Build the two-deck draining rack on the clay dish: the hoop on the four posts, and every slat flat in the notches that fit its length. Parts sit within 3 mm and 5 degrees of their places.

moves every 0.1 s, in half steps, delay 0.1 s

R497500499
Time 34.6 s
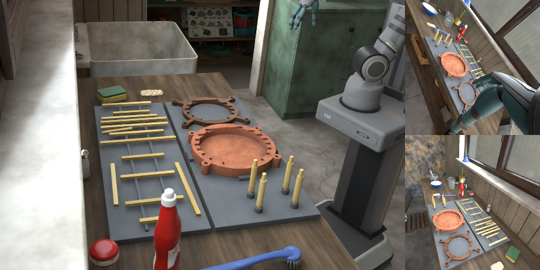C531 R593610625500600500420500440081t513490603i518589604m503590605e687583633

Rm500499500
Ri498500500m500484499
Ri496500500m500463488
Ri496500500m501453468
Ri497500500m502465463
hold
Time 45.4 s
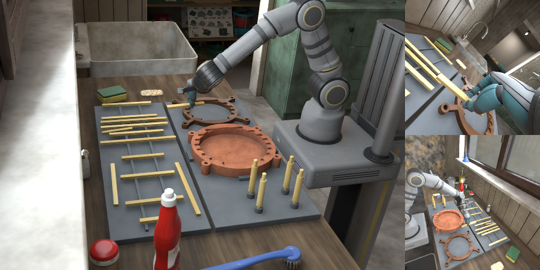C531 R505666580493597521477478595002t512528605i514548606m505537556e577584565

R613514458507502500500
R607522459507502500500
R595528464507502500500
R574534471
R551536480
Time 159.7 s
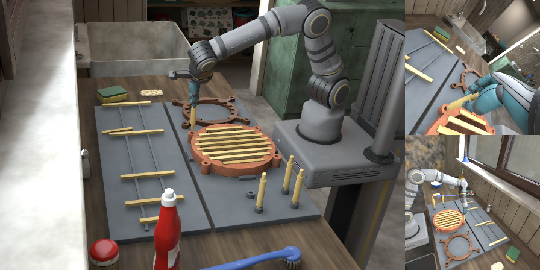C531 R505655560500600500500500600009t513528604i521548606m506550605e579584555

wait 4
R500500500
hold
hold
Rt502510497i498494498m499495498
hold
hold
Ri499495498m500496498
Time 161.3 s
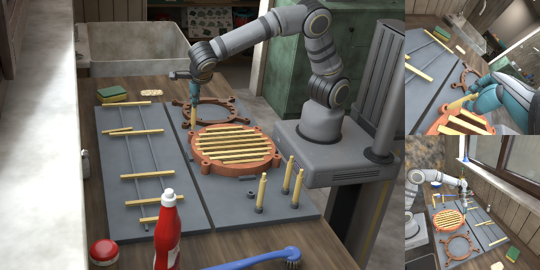C531 R505655559500600500500500600009t513528604i521549605m505549605e579584555

R499502503
R499506503
R498510504
R498512504
R499514503
R498512501
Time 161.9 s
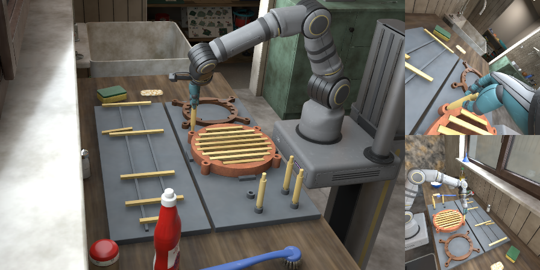C531 R505656560500600500500500600009t513528604i521549605m505549605e579585555

R500512500
R498512501
R501512502
R499512503
R498512501
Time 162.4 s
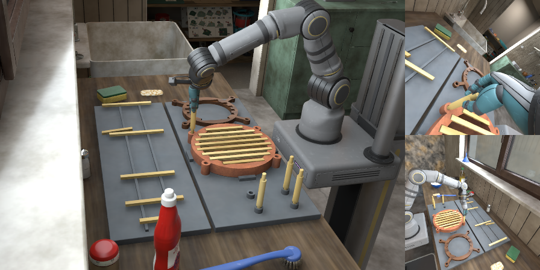C531 R505659560500600501500499600009t513528604i521549605m505549605e578585554

R498512501
R500514500
R501512502
R500510500
R498506501
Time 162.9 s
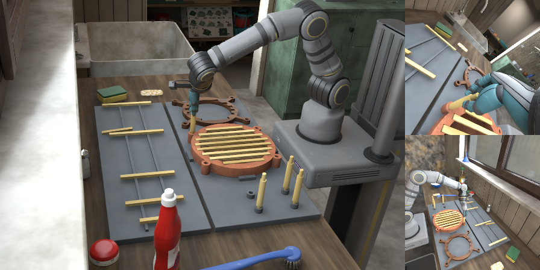C531 R505662560500600500500500600009t513528604i521549605m505549605e577586554

hold
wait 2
Rt501506498i499497499m500498499
Rt500501500i500499500m500499500
Rt500499500i500501500m500501500
Rt500499500i500501500m500502500
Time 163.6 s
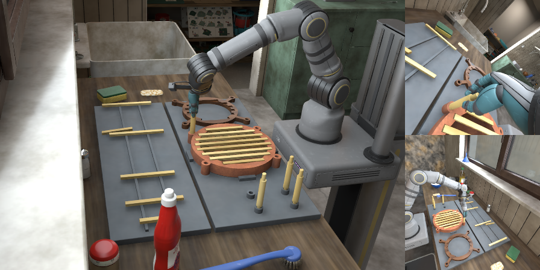C531 R505663560500600500500500600010t513527605i521549606m505550605e577586554

Rt500498500i500502500m500502500
Rt500498500i500503500m500503500
Rt500493500i500509500m500507500
Rt500493500i500509500m500508500
Ri499507500
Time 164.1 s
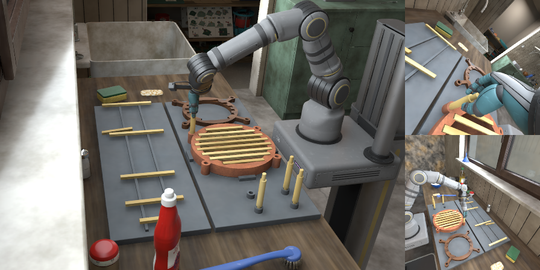C531 R505663560500600500500500600021t513522605i521556606m505556605e577586554

hold
hold
hold
hold
hold
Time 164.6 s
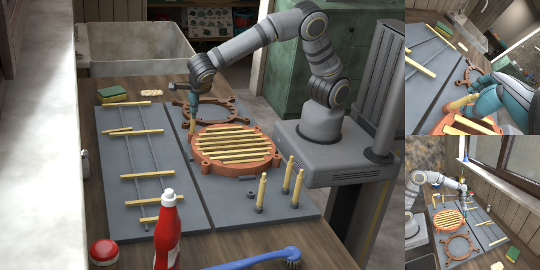C531 R505663560500600500500500600029t513518605i520561606m505560605e577586554

R501496502
R501494502
R500488500
R498480501
R498466501
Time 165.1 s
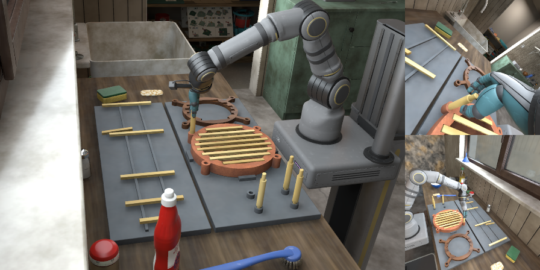C531 R505661560500600500500500600029t513518605i520561606m505560605e578586554

R500446500
R508432486500496500500
R524430459500490500500
R539438431500482500500
R550452410499476498500
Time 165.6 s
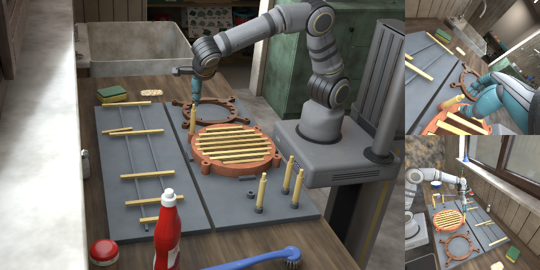C531 R507649556500600500496500600030t513518605i520561606m505560605e581583556

R555466402501474497500
R556478397501474497500
R558484396500476500500
R558490396500478500500
R558492396500478500500
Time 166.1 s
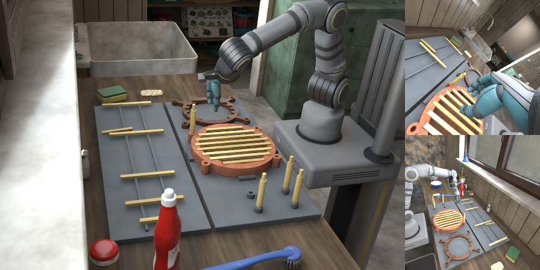C531 R520643533500600501477499597030t513518605i520561606m505560605e589581555

R558496396499480498500
R558500396499480498500
R558504396499480498500
R558506396500478500500
R558510396498478501500
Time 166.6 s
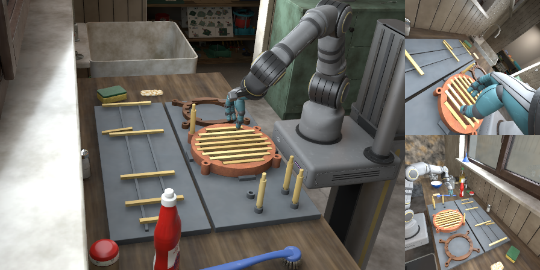C531 R531642512500600501464499593030t513518605i520561606m505560605e591582549

R559514397497476499500
R557520399497474499500
R555526402499474498500
R549536413500478500500
R538542432500484500500
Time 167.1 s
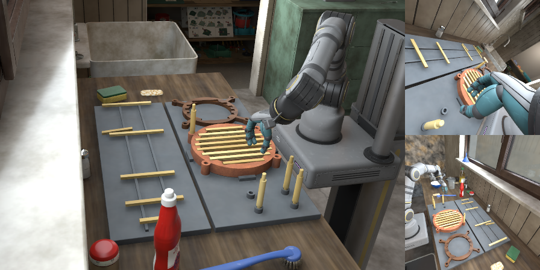C531 R546647487500600500445500584030t513518605i520561606m505560605e592587539

R523546457498490501500
R510540482
R502528496
R500516500
R498506501
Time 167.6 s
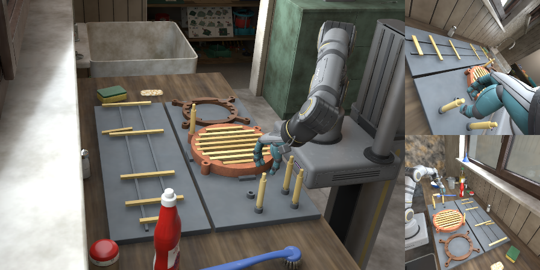C531 R550655480499600500441500580030t513518605i520561606m505560605e592591533

hold
hold
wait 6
R496508505501498497500
R496518505
R495530503
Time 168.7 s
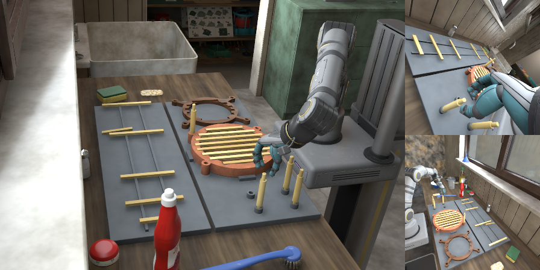C531 R550656480500600500440500580030t513518605i520561606m505560605e592591533

R497538502
R497540502
R499536503
R499526503
R499518503
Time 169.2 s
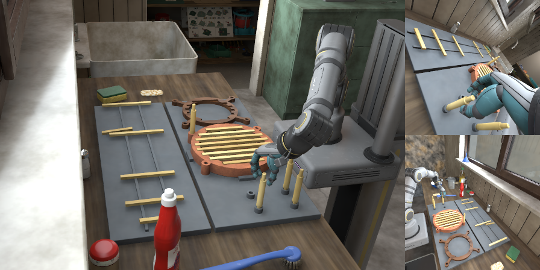C531 R549664480501600500440500580030t513518605i520561606m505560605e591593531

hold
hold
hold
hold
Rt500506500i500493500m500495500
hold
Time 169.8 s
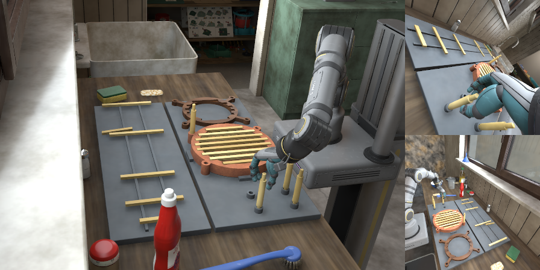C531 R549666480501600500440500580029t513518605i520560606m505560605e591593531

Rt500506500i500493500m500495500
Rt500505500i500493500m500495500
Rt500505500i500493500m500495500
Rt500505500i500493499m500495500
Rt500500499i500498499m500495500
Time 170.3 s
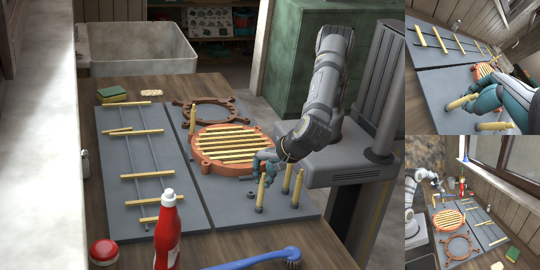C531 R549666480501600500440500580012t513526605i520550606m505552605e591593531

Rt500500499m500495500
Rm500495500
Rt501503499i500498499m500500499
Rt501508499i499496499m500499499
Rt501509498i499496499m500499498
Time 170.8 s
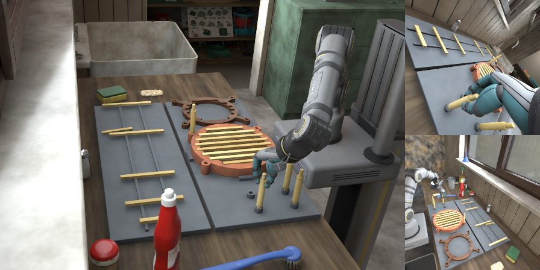C531 R549666480501600500440500580011t512525604i520549605m505547606e591593531

R498496501m500498499
R498492501
R498482501i499495498m500497499
R498468501t500507498
R496450505
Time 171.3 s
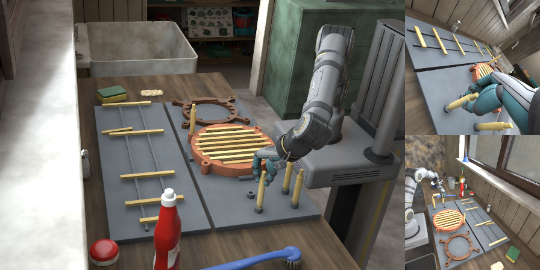C531 R549665480501600500440500580009t513527604i520549606m505548605e591593531

R490432511500504500500
R477424528500508500500
R459424547500516500500
R442436566500520500500
R432450580500524500500
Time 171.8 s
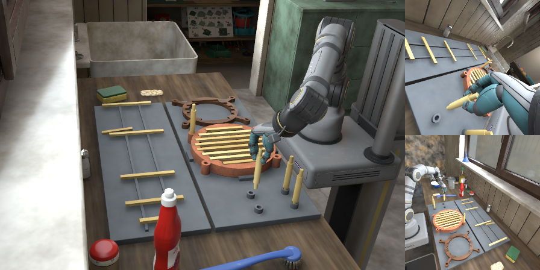C531 R546651484500600500443500582009t512527604i520549605m505548605e591589535

R426466586500524500500
R424478590500524500500
R422490591500522500500
R421500592500522500500
R426514589500522500500
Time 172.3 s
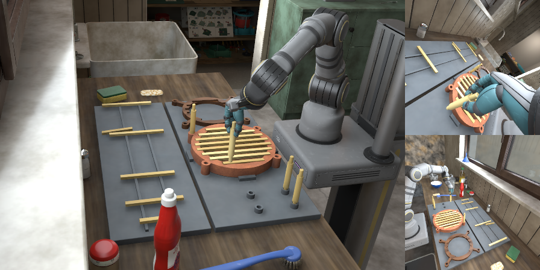C531 R528644504501600500461501592009t512527604i520549605m505548605e588586543

R430526581501524502500
R444538565501520502500
R464546544e474510504
R480542524500506500500
R492532510
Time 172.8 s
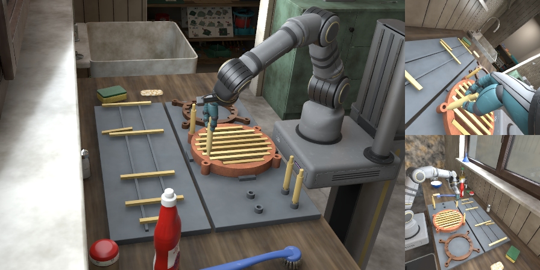C531 R516651518500600500474500597009t512527604i520549605m505548605e583587545

R498520504
hold
hold
hold
Rt502507498i499495499
hold
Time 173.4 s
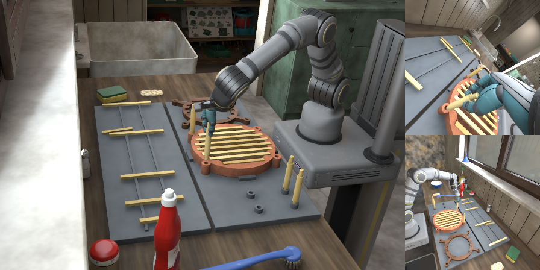C531 R516655519500600500474500597009t512527604i520549605m505548605e581588545

Rt503507498
Rt502507498
hold
Rt500507498
hold
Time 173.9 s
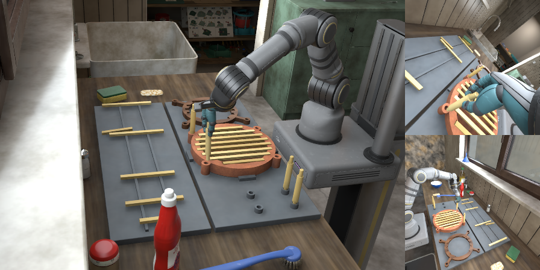C531 R516655519500600500474500597009t513527604i520549606m505548605e581588545

hold
hold
R499498503502500503500
R500500504504500510500
R500502504505500511500
